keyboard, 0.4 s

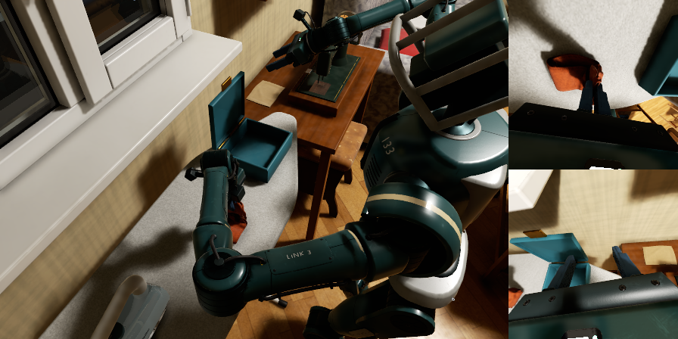R 58 621 1014, -78 57 25, 30 -1 96, 68. L -63 806 608, 10 98 20, 48 -22 85, 5. Base. Camera 1762, 0 74 67, 100 0 0

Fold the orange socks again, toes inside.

L> a8 f5 s28 i9 q13 l4 x5
